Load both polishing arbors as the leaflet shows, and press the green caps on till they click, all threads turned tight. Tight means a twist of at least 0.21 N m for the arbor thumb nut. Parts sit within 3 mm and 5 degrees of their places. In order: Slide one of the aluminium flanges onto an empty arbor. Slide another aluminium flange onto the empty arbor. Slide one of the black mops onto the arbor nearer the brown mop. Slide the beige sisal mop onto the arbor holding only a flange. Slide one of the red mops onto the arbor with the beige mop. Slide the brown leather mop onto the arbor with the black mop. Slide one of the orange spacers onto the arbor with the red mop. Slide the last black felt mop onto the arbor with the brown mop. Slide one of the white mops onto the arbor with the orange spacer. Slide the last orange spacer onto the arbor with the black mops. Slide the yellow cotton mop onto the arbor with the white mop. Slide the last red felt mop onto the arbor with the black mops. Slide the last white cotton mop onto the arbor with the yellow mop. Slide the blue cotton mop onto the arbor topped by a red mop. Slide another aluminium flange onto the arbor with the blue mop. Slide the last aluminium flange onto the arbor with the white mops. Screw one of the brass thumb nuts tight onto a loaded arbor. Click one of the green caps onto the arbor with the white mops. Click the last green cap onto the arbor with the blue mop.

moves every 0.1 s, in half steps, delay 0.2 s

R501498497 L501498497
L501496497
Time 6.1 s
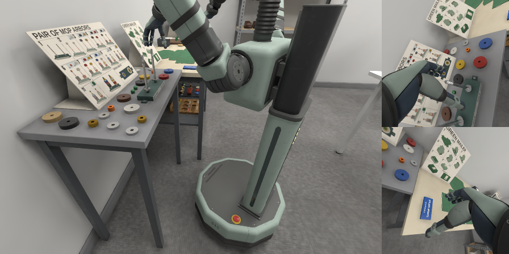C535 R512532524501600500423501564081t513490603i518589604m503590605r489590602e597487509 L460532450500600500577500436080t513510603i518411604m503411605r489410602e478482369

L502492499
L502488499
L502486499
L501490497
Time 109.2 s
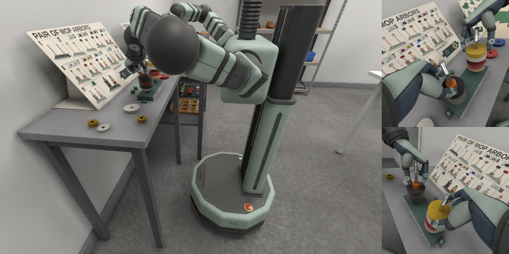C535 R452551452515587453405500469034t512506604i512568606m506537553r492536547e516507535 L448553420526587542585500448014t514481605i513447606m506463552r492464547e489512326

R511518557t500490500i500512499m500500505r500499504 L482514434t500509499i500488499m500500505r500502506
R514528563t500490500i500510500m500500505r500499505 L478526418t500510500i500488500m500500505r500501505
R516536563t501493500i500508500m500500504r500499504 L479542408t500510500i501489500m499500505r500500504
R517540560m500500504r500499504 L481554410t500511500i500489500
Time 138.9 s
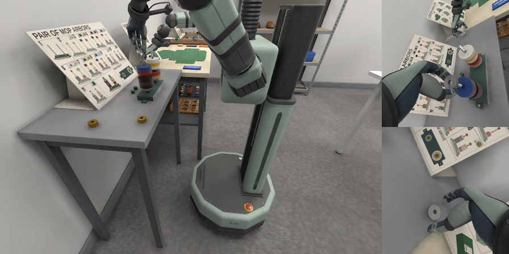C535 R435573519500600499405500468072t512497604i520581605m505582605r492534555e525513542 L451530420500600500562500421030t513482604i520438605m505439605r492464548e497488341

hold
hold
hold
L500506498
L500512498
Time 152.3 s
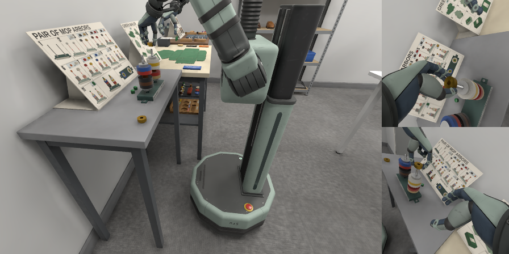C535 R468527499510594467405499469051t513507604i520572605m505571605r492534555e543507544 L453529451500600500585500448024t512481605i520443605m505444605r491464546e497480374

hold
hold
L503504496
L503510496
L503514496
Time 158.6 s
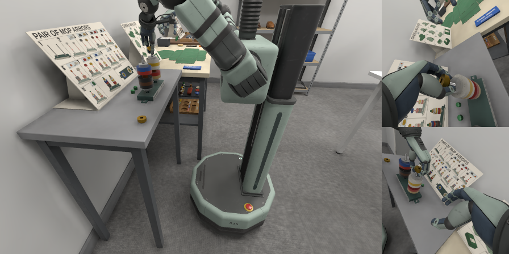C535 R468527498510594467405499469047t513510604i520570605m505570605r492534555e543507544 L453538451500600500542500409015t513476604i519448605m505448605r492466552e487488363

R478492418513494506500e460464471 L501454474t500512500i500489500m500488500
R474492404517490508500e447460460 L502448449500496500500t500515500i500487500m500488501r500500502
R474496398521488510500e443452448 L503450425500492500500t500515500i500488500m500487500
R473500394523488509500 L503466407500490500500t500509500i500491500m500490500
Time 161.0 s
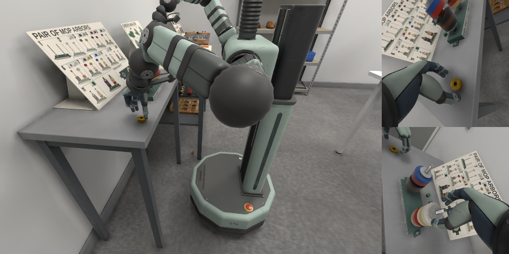C535 R453540451501600500412500452048t513510604i520570605m505570605r492534555e517487517 L454570371500600500568500427055t513495604i519427605m505427605r492466555e515526305

hold
hold
hold
hold
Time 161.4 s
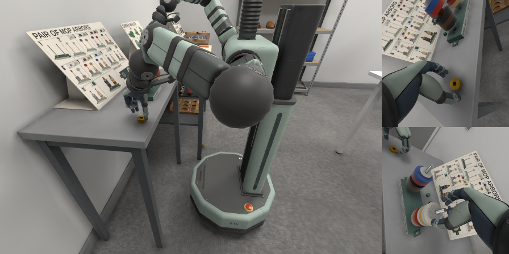C535 R453540451501600500412500452048t513510604i520570605m505570605r492534555e517487517 L454570371500600500568500427055t513495604i519427605m505427605r492466555e515526305

hold
hold
R500500504 L502498504
L503498506
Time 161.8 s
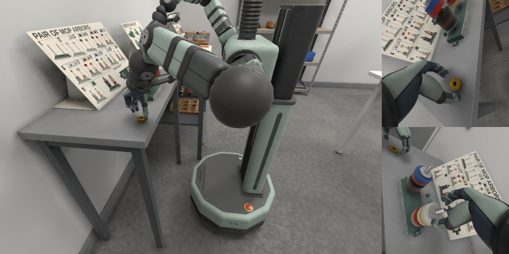C535 R453540451501600500412500452048t513510604i520570605m505570605r492534555e517487517 L454570372500600500568500427055t513495604i519427605m505427605r492466555e515526305

R502498504
hold
hold
R502500502 L502514502t500497500i500502500m500502500
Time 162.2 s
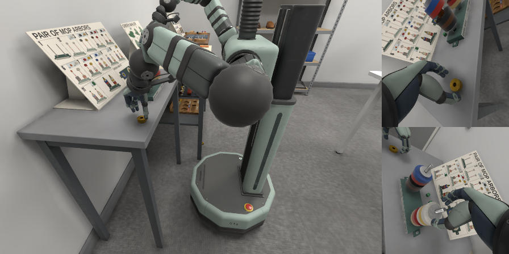C535 R453540451501600500412500452048t513510604i520570605m505570605r492534555e517487517 L454570372500600500568500427055t513495604i519427605m505427605r492466555e514525305

L502530504t500493500i500505500m500505500
L502530504t500490500i501509500m500509500
L500520502t500488500i501511500m500511500
Lt500489500i500512500m500511500
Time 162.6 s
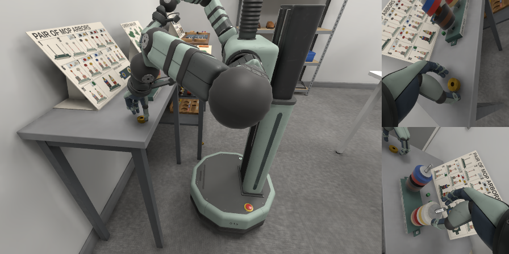C535 R453540451501600500412500452048t513510604i520570605m505570605r492534555e517487517 L454573372500600500568500427051t513493604i519429605m505428605r492466555e514526305

L502502502t500496500i500505500m500505500
Lt500497499m500501499
Lt501493498i499503499m500503498r500500497
Lt501492498
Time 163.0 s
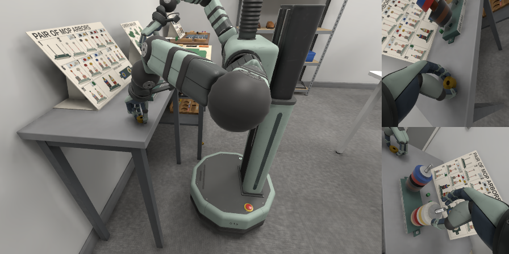C535 R453540451501600500412500452048t513510604i520570605m505570605r492534555e517487517 L454576372500600500568500427028t513481605i520441605m505440605r492466555e514527304

Lt501492499i499505499m500504499
Lt500493499r500500498
Lm500504500r500500498
Lt500492498i500505499r500500498
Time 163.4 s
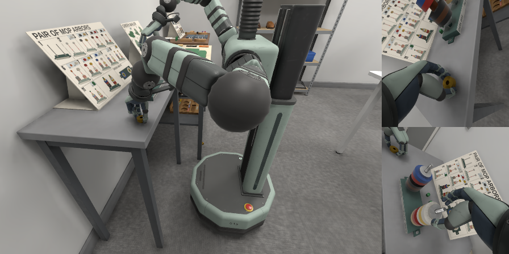C535 R453540451501600500412500452048t513510604i520570605m505570605r492534555e517487517 L454576373500600500568500427026t513479604i519441605m505441604r492466552e514527304

Lm500504499r500500498
L502496502
L502486502m500505499r500499498
L501472506
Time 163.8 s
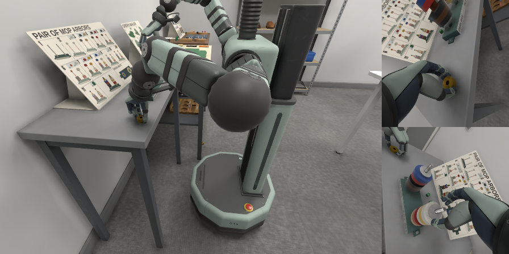C535 R453540451501600500412500452048t513510604i520570605m505570605r492534555e517487517 L454576373500600500568500427025t513479604i520442605m505441605r492466550e514527304

L500454514500498500500
L499438524500496500500r500499498
L498422536500492500500
L498410547500490500500e476436533
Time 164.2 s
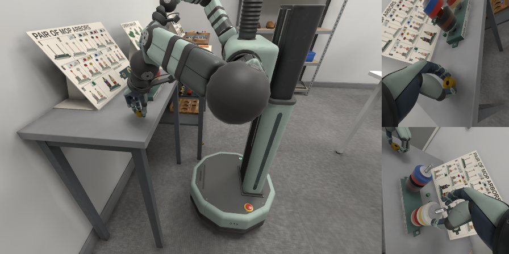C535 R453540451501600500412500452048t513510604i520570605m505570605r492534555e517487517 L454569374500600500569500428025t513479604i520442605m506442605r492465548e513524305

L497408555500488500500
L495412559502486500500
L494414565502486502500
L495418571500486502500
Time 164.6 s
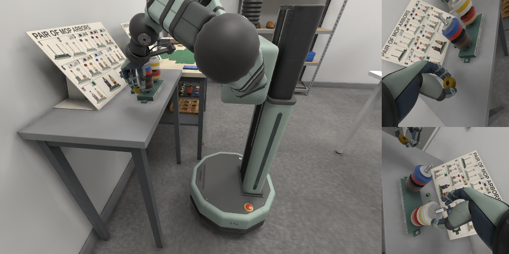C535 R453540451501600500412500452048t513510604i520570605m505570605r492534555e517488517 L453551384500600500575500433025t513479604i520442605m506442605r492464547e509511312

L497426577500486500500
L496432581500486500500
L494444587500488500500
L495458591500490500500
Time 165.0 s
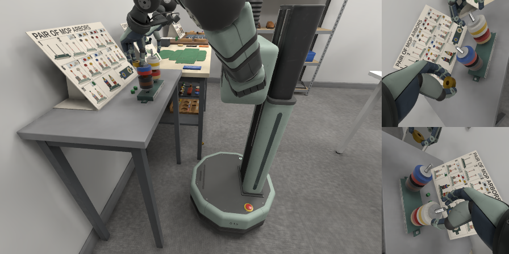C535 R453540451501600500412500452048t513510604i520570605m505570605r492534555e517488517 L452535399500600500581500442025t513479604i520442605m506442605r492464547e505495326

L496480583e475472574
L496498567502496502500
L497508541
L500510516
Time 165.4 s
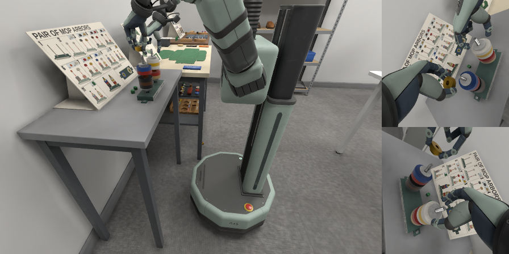C535 R453540452501600500412500452048t513510604i520570605m505570605r492534555e517488517 L450528417500600500585499447025t513479604i520442605m506442605r492464547e502484343

L502506504
hold
hold
hold
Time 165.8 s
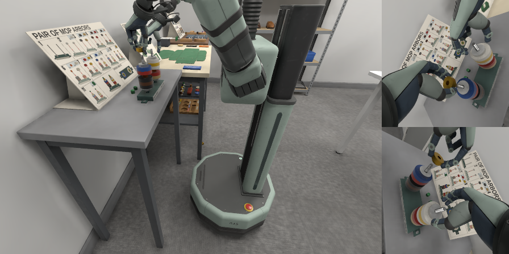C535 R453540451501600500412500452048t513510604i520570605m505570605r492534555e517488517 L450529421500600501585500448025t513479604i520442605m506442605r492464547e499484348

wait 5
L502498498
hold
hold
hold
L506504499
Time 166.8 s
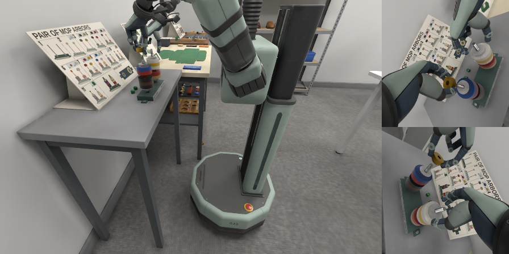C535 R453540451501600500412500452048t513510604i520570605m505570605r492534555e517488517 L450529421500600501585500448025t513479604i520442605m506442605r492464547e499484347

L508510501
L506514501
L504514500t500492499m499505498
L502510498
hold
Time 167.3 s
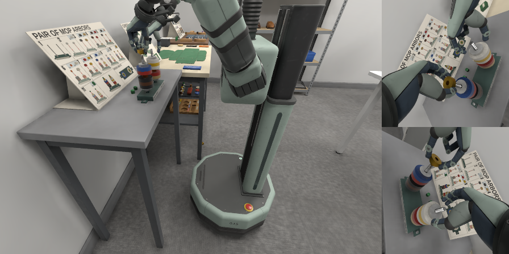C535 R453540451501600500412500452048t513510604i520570605m505570605r492534555e517488517 L450531421500600501585500448025t513479604i520442605m506442605r492464547e499484347

hold
hold
L502498500
hold
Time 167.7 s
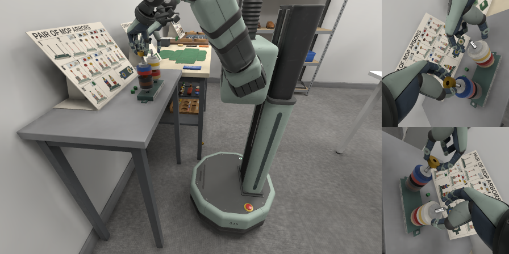C535 R453540451501600500412500452048t513510604i520570605m505570605r492534555e517488517 L450533421500600501585501448025t513480604i520442605m505442605r492464547e498485347

hold
L502512500
L502526500500502500500
L502526500500512500500
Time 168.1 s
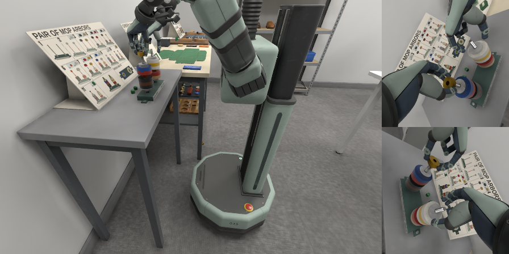C535 R453540451501600500412500452048t513510604i520570605m505570605r492534555e517488517 L450533421500600501585500448025t513480604i520443605m505442605r492464547e498484347

L502516500500526500500
L502506498500544500500
L502502498500560500500
L502500500500566500500t499491498i500503500m501505498
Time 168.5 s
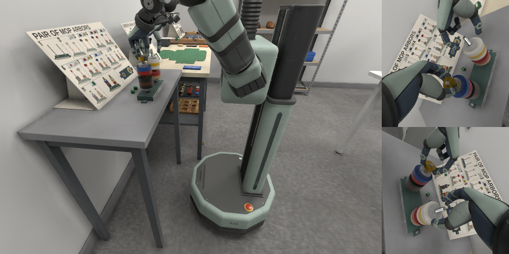C535 R453540451501600500412500452048t513510604i520570605m505570605r492534555e517488517 L450538421500600500580500440024t513480604i520443605m505442605r492464547e496487344

L502500500500560500500
L502498500500536500500
hold
hold
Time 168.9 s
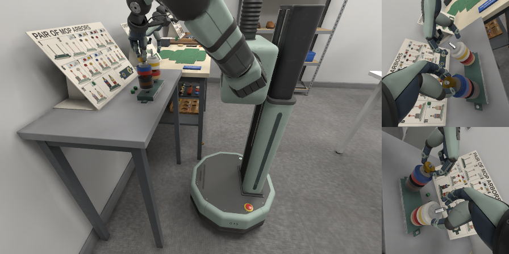C535 R453540451501600500412500452048t513510604i520570605m505570605r492534555e517488517 L450538421500600500546500411024t512479604i520442605m505442605r492464547e494492339

hold
hold
R511500505t500501500i500499500 L505502491t500496499i499501500m500503499
R518500512t500506500i500497500m500497500r500500499 L512504484t501500500i500501500m500501500
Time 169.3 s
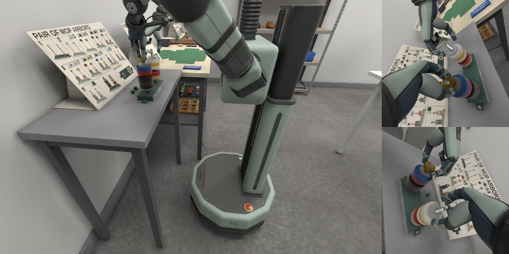C535 R453540451501600500412500452048t513510604i520570605m505570605r492534555e517488517 L450538421500600500541500409024t512479604i521443605m506442605r492464547e494493339

R513500523t500501500i500499500m500499500r500499500 L525502487500500500500t500501500i500500499m500501500e502510482
R502500530t500503500i500499500m500498500 L537500493t500503500i500502499m500502499
R504498530t500498500r500500501e505516524 L541500491t499503500i500501499
R511498527t500499500 L537500485t500503500i500498500m500506498
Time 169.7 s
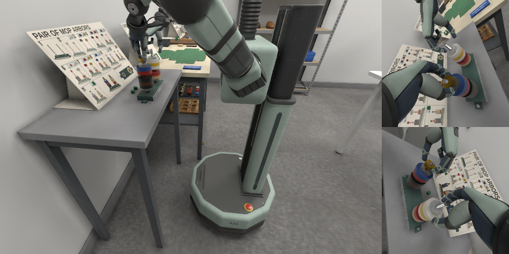C535 R455540454500600500412500452043t513513605i520568605m505568605r492534555e519488520 L452538420500600500541500409028t513478604i521440606m506435606r492464547e494494337

R523498519 L527500475t500506500i500495500m500504498
R530500513 L514500466t500508500i499491500m499500498r500501504
R534500498 L497500462i499493500m499497499
R532500484 L484500466m498496500r500501504
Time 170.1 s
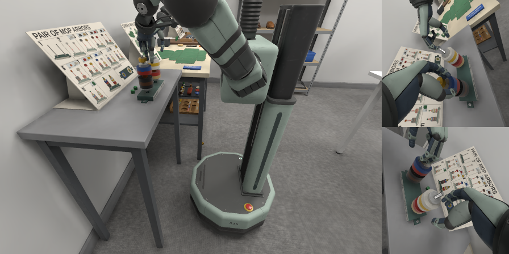C535 R457540460500600500412500452044t513511604i520568605m505567605r492534556e522491525 L459539418500600500541500409032t512482604i521439605m506435605r492464547e497495333

R527500473 L470502471r500501505
R518500466 L457504477m498496501
R508500463 L454508489m497494501r500501504
R498500464500500500500m500502500 L460506505m498493502
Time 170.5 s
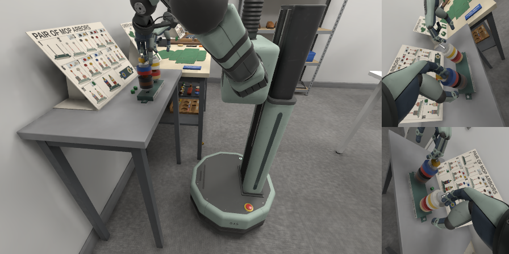C535 R464540458500600500412500452044t513511604i520568605m505567605r492534556e524490525 L458538411500600501540501409041t512488604i520433605m507436604r492465551e499497329

R486500467 L470506518m499498501
R479500478 L479504527i500493501m501502501
R477500493 L494502533i501491501m501503500
R475498507 L511500537i501491501
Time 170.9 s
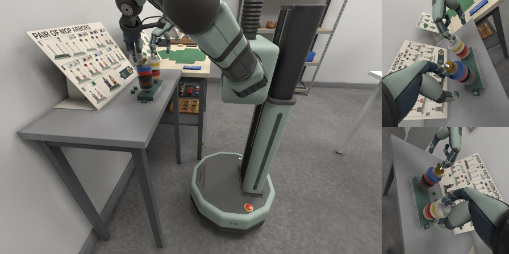C535 R463540450500600500412500452044t513511604i520568605m505567605r492534556e521487520 L449538410500600501541501409042t512489604i519439604m504429605r492466555e496496332

R476498519 L524498535i501493500
R479498527 L534498530i502495500
R486498532 L541498521i502499500
R490498535 L542498511i501503500
